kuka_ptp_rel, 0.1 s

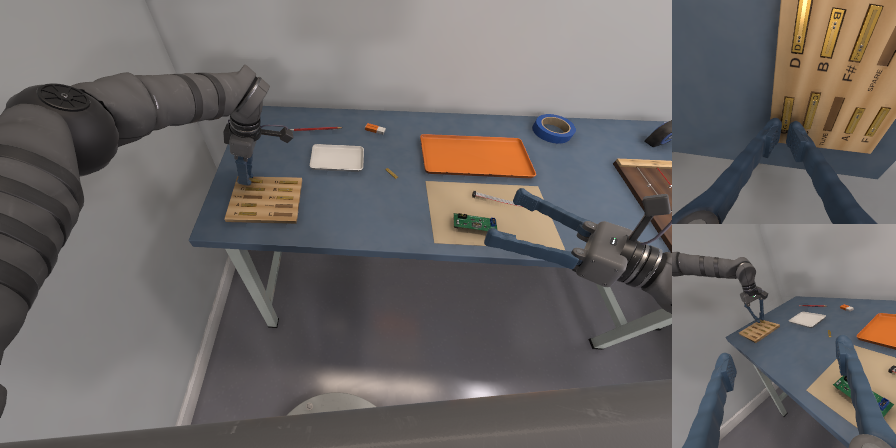R joints -45 46 35 127 137 -48 129, 393 -332 187, 69 70 -18, 69 -71 -14, 124. L joints 89 9 -122 48 -106 86 -85, 688 184 28, 4 23 -97, -99 15 0, 8. Camera 93 -6 617, 58 -5 -81, -8 -100 0

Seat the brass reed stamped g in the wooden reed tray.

L: GRIP(14.2)
